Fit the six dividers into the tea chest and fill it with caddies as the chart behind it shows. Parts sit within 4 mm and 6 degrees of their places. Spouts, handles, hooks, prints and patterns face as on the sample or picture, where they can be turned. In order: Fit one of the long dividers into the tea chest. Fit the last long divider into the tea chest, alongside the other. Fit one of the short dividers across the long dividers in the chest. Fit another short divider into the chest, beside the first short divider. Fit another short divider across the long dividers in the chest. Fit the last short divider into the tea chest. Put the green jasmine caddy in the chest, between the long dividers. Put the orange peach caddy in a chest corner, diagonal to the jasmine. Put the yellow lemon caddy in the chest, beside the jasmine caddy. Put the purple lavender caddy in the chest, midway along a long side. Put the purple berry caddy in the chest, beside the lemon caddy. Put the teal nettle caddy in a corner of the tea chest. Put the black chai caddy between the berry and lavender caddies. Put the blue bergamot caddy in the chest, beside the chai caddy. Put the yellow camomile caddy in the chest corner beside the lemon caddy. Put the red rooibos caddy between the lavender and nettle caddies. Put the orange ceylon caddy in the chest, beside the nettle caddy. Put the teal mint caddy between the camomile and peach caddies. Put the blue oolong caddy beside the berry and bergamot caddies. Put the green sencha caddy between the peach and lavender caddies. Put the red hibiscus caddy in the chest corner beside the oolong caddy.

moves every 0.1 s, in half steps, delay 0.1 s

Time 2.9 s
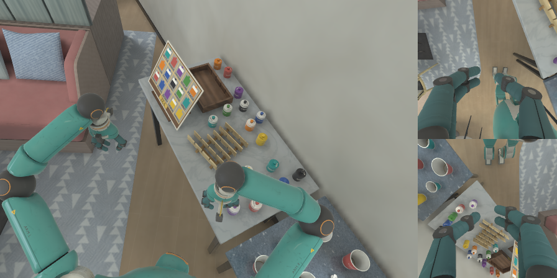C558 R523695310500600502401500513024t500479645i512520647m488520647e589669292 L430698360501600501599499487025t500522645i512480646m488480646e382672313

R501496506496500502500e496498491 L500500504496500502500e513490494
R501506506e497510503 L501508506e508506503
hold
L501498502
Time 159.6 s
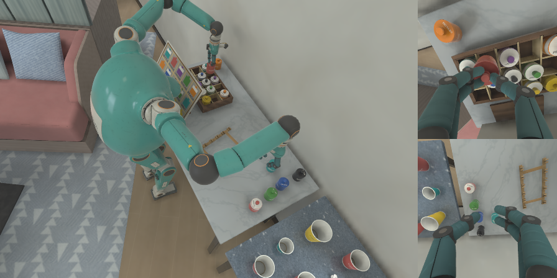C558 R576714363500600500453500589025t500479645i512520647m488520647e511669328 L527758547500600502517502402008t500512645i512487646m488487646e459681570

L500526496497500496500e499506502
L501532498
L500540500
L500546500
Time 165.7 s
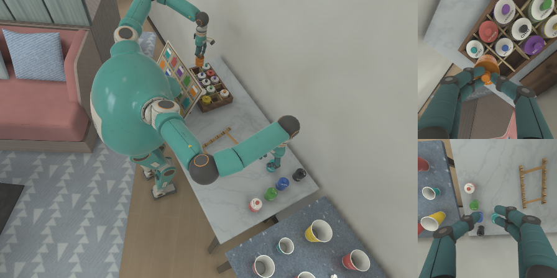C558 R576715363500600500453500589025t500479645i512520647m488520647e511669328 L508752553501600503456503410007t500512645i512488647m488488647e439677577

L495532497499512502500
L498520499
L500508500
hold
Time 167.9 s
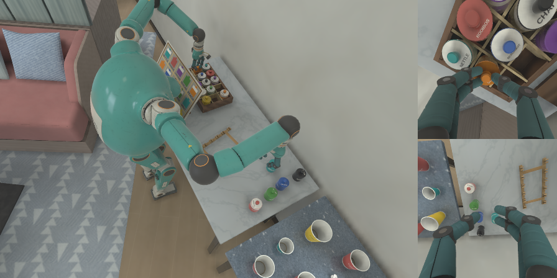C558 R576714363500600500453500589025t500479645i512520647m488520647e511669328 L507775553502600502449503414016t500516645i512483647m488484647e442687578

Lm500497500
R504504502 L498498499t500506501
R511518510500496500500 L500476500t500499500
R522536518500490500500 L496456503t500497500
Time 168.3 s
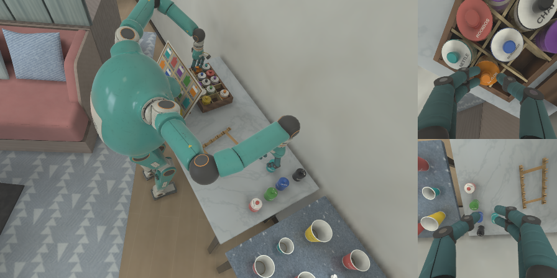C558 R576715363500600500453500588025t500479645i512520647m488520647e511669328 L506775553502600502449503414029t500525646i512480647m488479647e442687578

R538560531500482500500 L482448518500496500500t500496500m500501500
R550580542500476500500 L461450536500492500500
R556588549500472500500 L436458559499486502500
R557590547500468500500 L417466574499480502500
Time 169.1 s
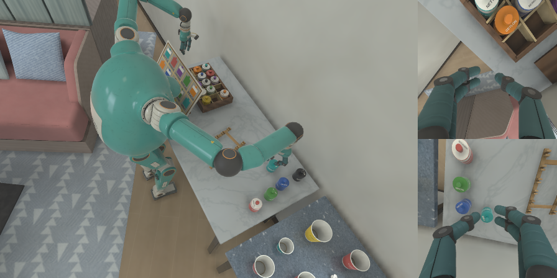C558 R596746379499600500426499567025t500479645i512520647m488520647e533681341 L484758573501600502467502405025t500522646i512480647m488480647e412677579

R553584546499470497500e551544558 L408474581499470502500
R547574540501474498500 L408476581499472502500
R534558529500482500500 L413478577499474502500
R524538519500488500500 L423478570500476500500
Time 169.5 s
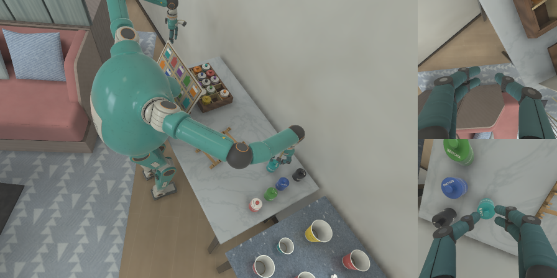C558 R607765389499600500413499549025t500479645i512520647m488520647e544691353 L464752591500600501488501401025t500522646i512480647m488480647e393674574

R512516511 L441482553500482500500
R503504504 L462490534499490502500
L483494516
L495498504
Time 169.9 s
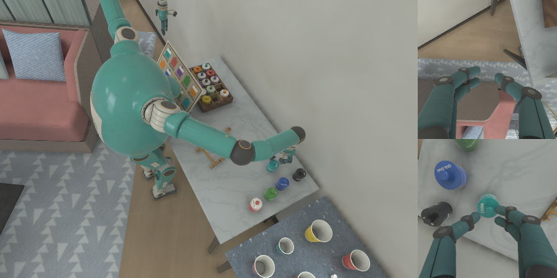C558 R611769392499600500410499544025t500479645i512520647m488520647e546695358 L450749602500600500501500400025t500522646i512480647m488480647e386672570

hold
hold
R503512504
R504524505
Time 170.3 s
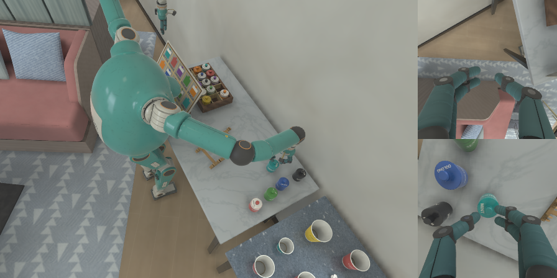C558 R611770392500600500410500544025t500479645i512520647m488520647e546695357 L450748603500600500502500400025t500522646i512480647m488480647e385672570

R503534506
R503534504t500504500i500496500m500496500
R502526501t500505500i500495500m500495500
R500516500i500495500m500495500
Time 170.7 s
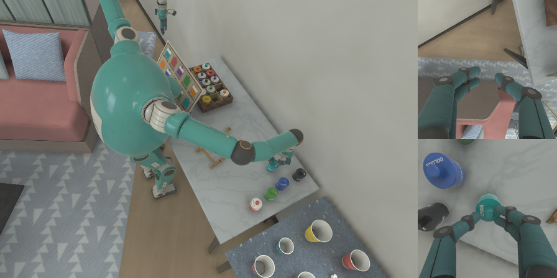C558 R611776393499600500410499544022t500480645i512519647m488519647e547698359 L450748603500600500502500400025t500522646i512480647m488480647e385672570

R500508500t500505500i500495500m500495500
Rt500505500i500495500m500495500
R500502500i500499500m500495500
Rt500500501m500495500
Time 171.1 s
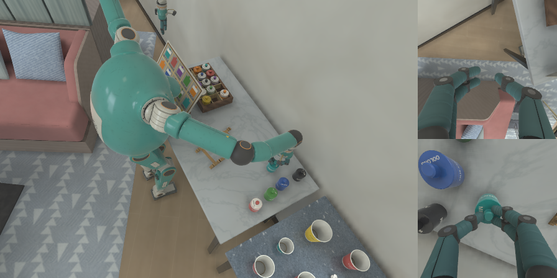C558 R611778393499600500410499544012t500485645i512515647m488514647e548699360 L450748603500600500502500400025t500522646i512480647m488480647e385672570

Rt500499500m500495500
Rt500502499i500498499m500499499
Rt500506497i500494498m500497498
Rt500511496i500492497m500495497
R500498500t500512496i500490497m500493497
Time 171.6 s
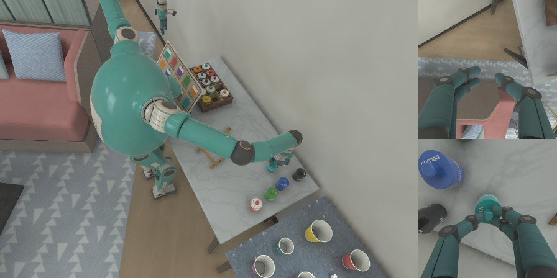C558 R611778393500600500410500544010t500486645i512515647m488511647e548699360 L450748603500600500502500400025t500522646i512480647m488480647e385672570

R498480504
R492460512501504498500t500510496
R474450536501512498500t500509496i500490496
R453456565500520500500e497468494
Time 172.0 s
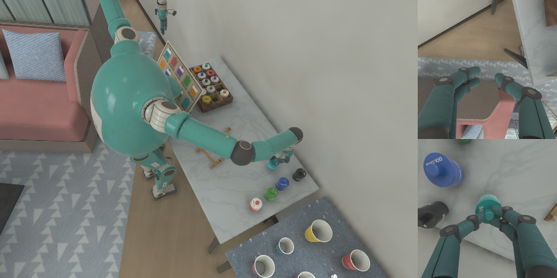C558 R610772395500600500411500546007t500488645i512515647m488510646e547697359 L450748603500600500502500400025t500522646i512480647m488480647e385672570

R438466589500532500500e502472505
R431474599499542502500e506482514
R429478603500552500500e511488522
R426484604500562500500e514494530
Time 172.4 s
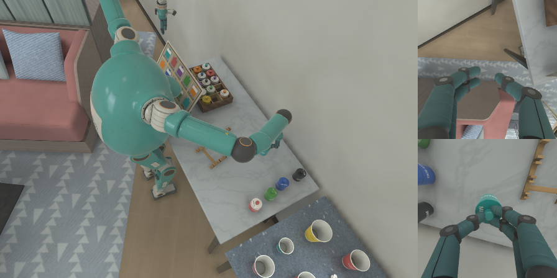C558 R597765414500600500426500567007t500488645i512514647m488510646e547692359 L450748603500600500502500400025t500522646i512480647m488480647e385672570

R426482604502566501500e516494538
R428476605502568501500
R424484603499568502500
R428480604501568498500
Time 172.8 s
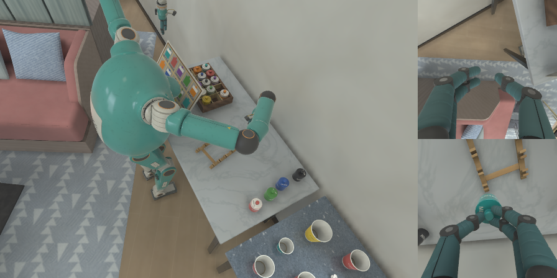C558 R580762436500600500465500594007t500488645i512514647m488510646e550690367 L450749603499600500502500400025t500522646i512480647m488480647e385672570

R428480604503568499500
R426480604502568501500e516494578
R426482604502568501500e514490586
R428482605501568498500
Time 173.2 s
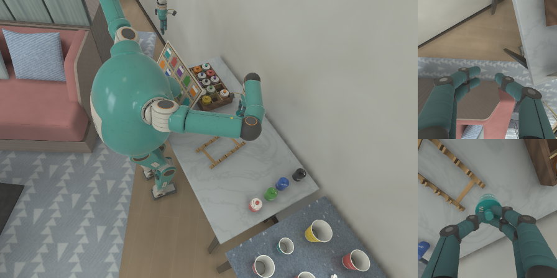C558 R567758456500600501507499600007t500488645i512514647m488510646e554690381 L450748603500600500502500400025t500522646i512480647m488480647e385672570

R426484604501568498500
R428478604503568499500
R426482604503564499500
R427486602503560499500e481490607
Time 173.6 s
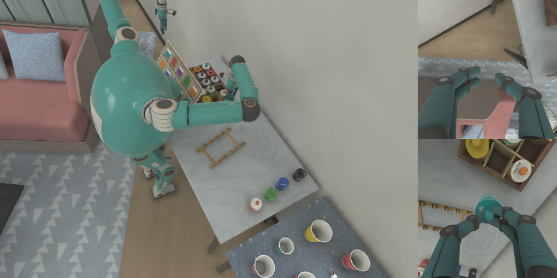C558 R549753481501600501559498581007t500488645i512514647m488510646e555689402 L450748603500600500502500400025t500522646i512480647m488480647e385672570

R435496590503550499500e477492596
R449506573502538501500
R469524542500526500500
R487532520501516498500
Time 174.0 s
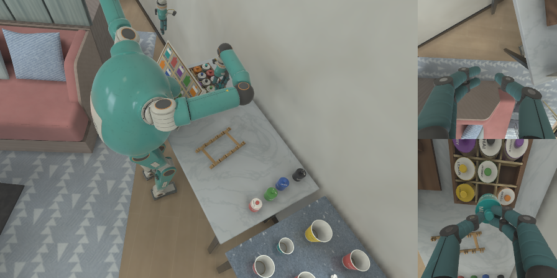C558 R536754498502600501582498557007t500488645i512514647m488510646e551689423 L450749603499600500502500400025t500522646i512480647m488480647e385672570

R497530505500508500500
R500520500502502501500
R501510498
hold
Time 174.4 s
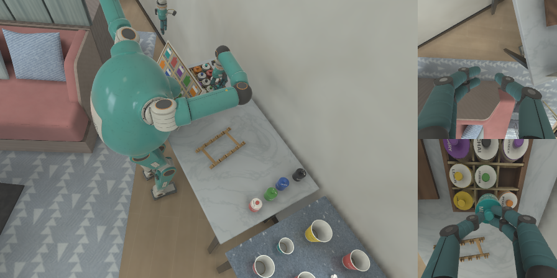C558 R535759500502600501585498553007t500488645i512514647m488510646e550692426 L450748603500600500502500400025t500522646i512480647m488480647e385672570

hold
hold
R495502502497502501500
R490506502497504501500
R490518502499504502500
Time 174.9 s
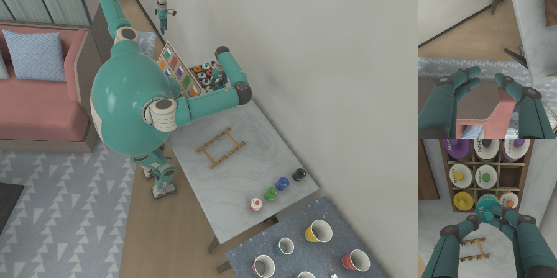C558 R534760500502600501585498552007t500488645i512514647m488510646e550692426 L450748603500600500502500400025t500522646i512480647m488480647e385672570

R494530499
R498542499
R500546500
R500544500
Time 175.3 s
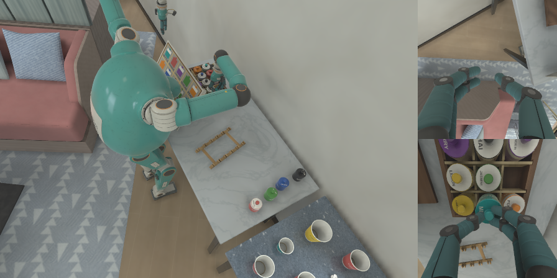C558 R533767499501600500586499551007t500488645i512514647m488510646e550696427 L450748603500600500502500400025t500522646i512480647m488480647e385672570

R500538500t500507497i500492497m500496499
R500530500t500503499i500497499m500499500e497510505
R500520500t500499500i500501500m500501500
Rt500498500i500502500m500502500
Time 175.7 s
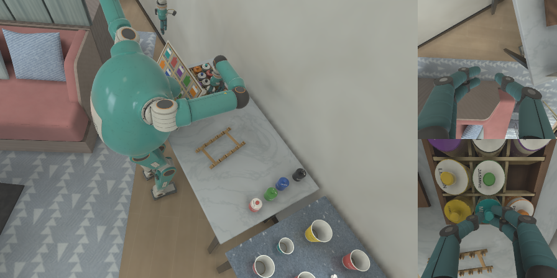C558 R533774500501600500586499551008t500488645i512515647m488510646e549700428 L450748603500600500502500400025t500522646i512480647m488480647e385672570

Rt500497500i500503500m500503500
Rt500496500i500504500m500505500
R500502500t500492500i500507500m500509500
Rt500491500i500507500m500508500
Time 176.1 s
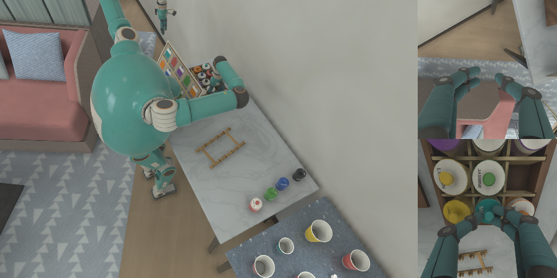C558 R533775500501600501586499551014t500484645i512518647m488514646e549700428 L450748603500600500502500400025t500522646i512480647m488480647e385672570

Rt500491500i500507500
Rt500493500i500505500m500502500
R500488500t500499500i500504500
R500466500t500502500
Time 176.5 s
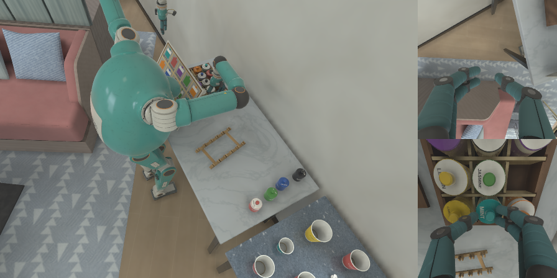C558 R533775500501600501586499551029t500476645i512523646m488520646e549701428 L450748603500600500502500400025t500522646i512480647m488480647e385672570

R506448492t500504500i500498500
R516444474500498500500i500496500
R534456448499494502500i500495500
R551474418499490502500
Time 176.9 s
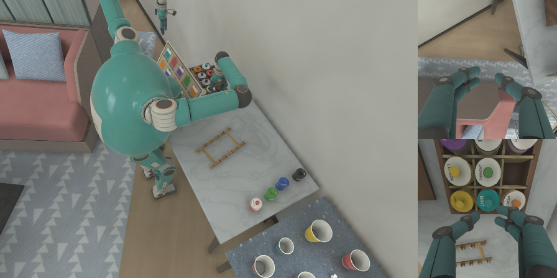C558 R536764496501600501585499552026t500478645i512523646m488520646e551696425 L450748603500600500502500400025t500522646i512480647m488480647e385672570

R563490400499486502500e524484397
R569500394498482499500e518486392
R569502394498476499500e509490392
R567506393499474502500e502494393
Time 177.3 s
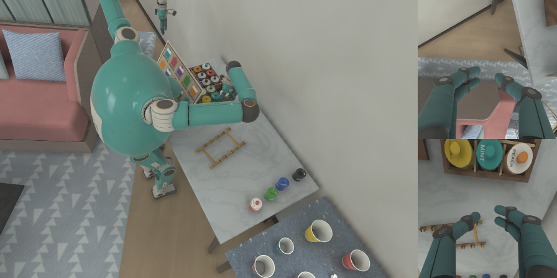C558 R549762475501600500579499562025t500479645i512521646m488520646e555692404 L450748603500600500502500400025t500522646i512480647m488480647e385672570

R566504395499472502500
R566506395499472502500
R568502395500470500500
R567504393498470499500
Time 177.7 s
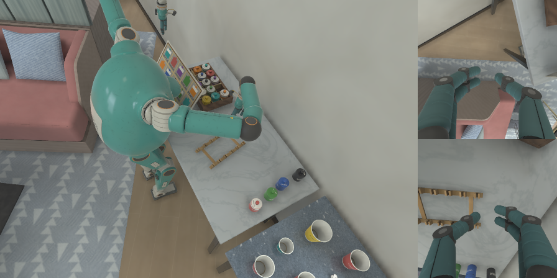C558 R564763452500600501565499576025t500479645i512520646m488520646e554691381 L450748603500600500502500400025t500522646i512480647m488480647e385672570

R567504393497472501500
R568504395499472502500e474486433
R568504395500470500500
R566504395500470500500
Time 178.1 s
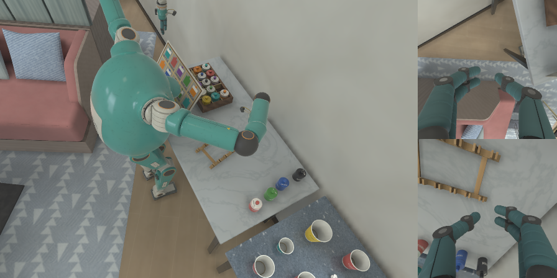C558 R577764432500600500549500587025t500479645i512520646m488520646e549689364 L450748603500600500502500400025t500522646i512480647m488480647e385672570

R566502395500470500500
R567504393499470502500
R569504394500470500500
R568504395500470500500
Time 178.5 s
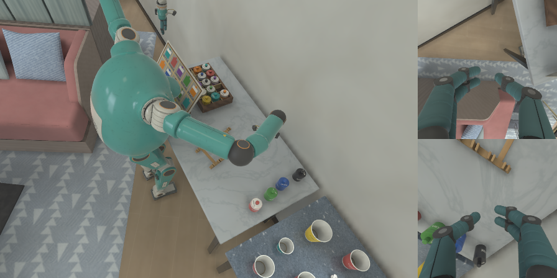C558 R593765406500600500527500596024t500479645i512520646m488520646e544688354 L450748603500600500502500400025t500522646i512480647m488480647e385672570

R566504395498472499500e494502490
R566504395498474499500e502502501
R566502399498478499500
R561508403500482500500
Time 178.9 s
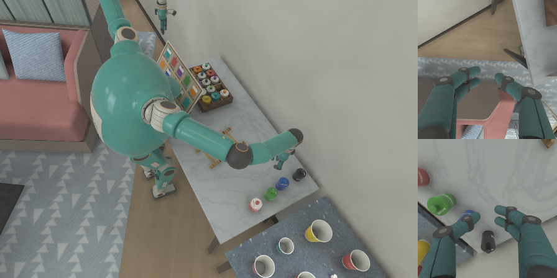C558 R608766384500600500508500600024t500479645i512520646m488520646e542689351 L450748603500600500502500400025t500522646i512480647m488480647e385672570

R550510420500488500500
R537512442498492499500
R521510468
R508506488498498499500
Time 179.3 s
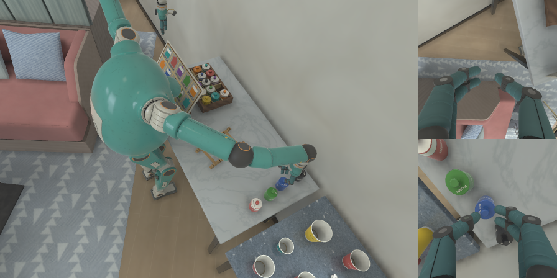C558 R617768368500600500499500600024t500479645i512520646m488520646e545694355 L450748603500600500502500400025t500522646i512480647m488480647e385672570

hold
R500500500
hold
R505502498
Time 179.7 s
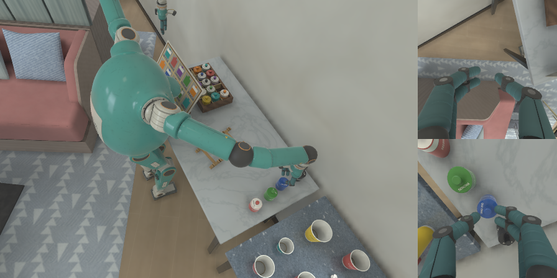C558 R618768368500600500499500600024t500479645i512520646m488520646e545695356 L450748603500600500502500400025t500522646i512480647m488480647e385672570

R514508498
R514514498
R509520500
R503526499
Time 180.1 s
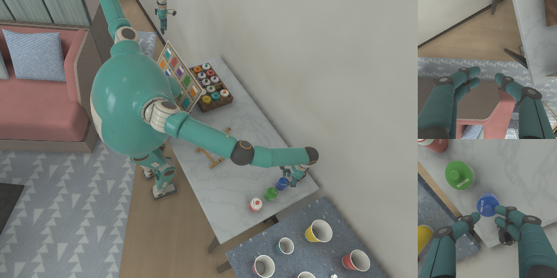C558 R620771367500600500499500600024t500479645i512520646m488520646e547697359 L450748603500600500502500400025t500522646i512480647m488480647e385672570

R500532500
R500530500t500504500i500496500m500496500
R500522500
R500514500t500504500i500496500m500496500
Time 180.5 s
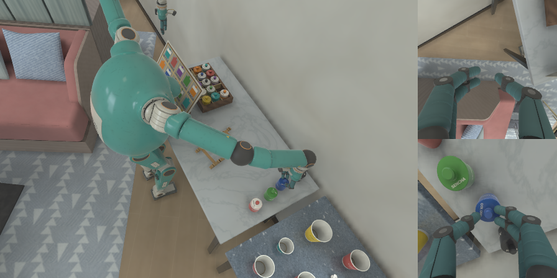C558 R620776367500600500499500600023t500479645i512520646m488520646e548701360 L450748603500600500502500400025t500522646i512480647m488480647e385672570

Rt500504500i500496500m500496500
Rt500504500i500496500m500496500
Rt500504500i500496500m500496500
R500500500t500502500i500495500m500496500
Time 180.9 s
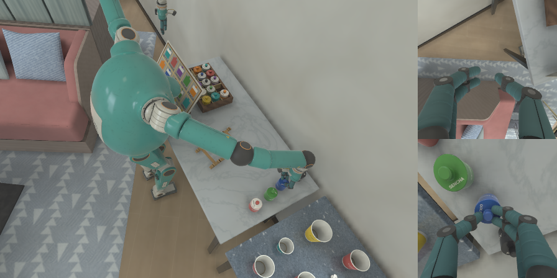C558 R620778367500600500499500600013t500485645i512515646m488514646e548702361 L450748603500600500502500400025t500522646i512480647m488480647e385672570

Rt500499500i500501500m500496500
Ri500501500m500496500
Rm500496500
Rm500495500
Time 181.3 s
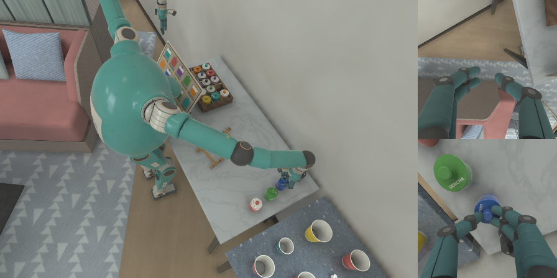C558 R620778367500600500499500600012t500484646i512515647m488510646e548702361 L450748603500600500502500400025t500522646i512480647m488480647e385672570

R500498500t500502500i500498500m500499500
Rt500506498i500496498m500498498
R500486500
R500464500t500506498i500495498m500497498
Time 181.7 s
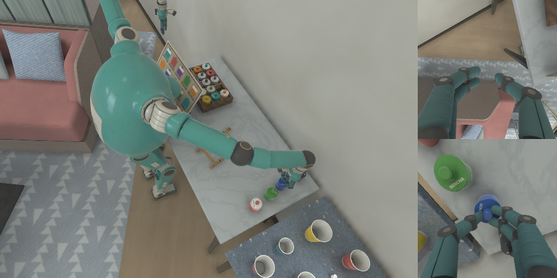C558 R620778367500600499499501600009t500485645i512514647m488508646e548702360 L450748603500600500502500400025t500522646i512480647m488480647e385672570

R498430504i500494498m500497499
R495400509500502500500t500506498
R484394523500506500500t500507497i500493498m500496499e485436477
R467412546500508500500t500508497i500492498
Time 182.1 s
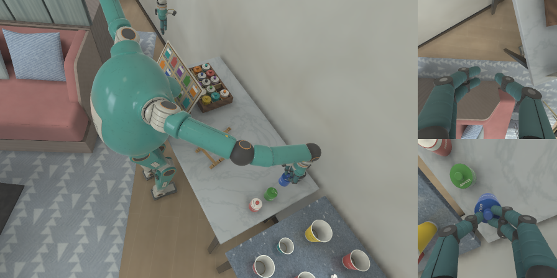C558 R619761369500600499500501600008t500486645i512514646m488507645e546695357 L450748603500600500502500400025t500522646i512480647m488480647e385672570

R448440570502510501500t500509496i500491497m500495498
R434466592502510501500
R424486603500512500500i500490496m500495498
R421494608500516500500
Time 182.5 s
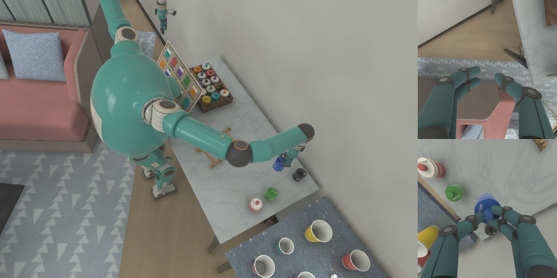C558 R610750382500600500506500600006t500487645i512514647m488507645e541685351 L450748603500600500502500400025t500522646i512480647m488480647e385672570

R421496608502518501500e500486504
R421498608502518501500e508488515
R423498609502518501500e513494523
R422500606502520501500e520500531
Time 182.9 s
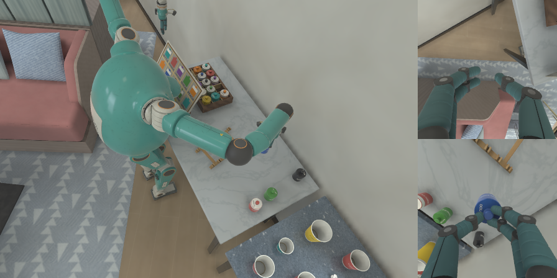C558 R593749405501600500518500598006t500487645i512514646m488506645e541682351 L450748603500600500502500400025t500522646i512480647m488480647e385672570

R424496607502520501500e523498539
R422498606502518501500
R422494606502518501500
R421498608500520500500
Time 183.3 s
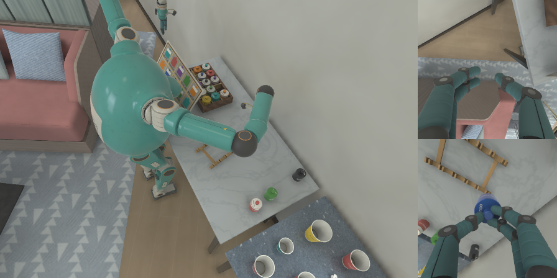C558 R574748431501600501533499594006t500487645i512514646m488506645e546681359 L450748603500600500502500400025t500522646i512480647m488480647e385672570

R424498607500520500500m500497499
R424498607502518501500e526498588
R422498606502518501500
R421496608503520499500
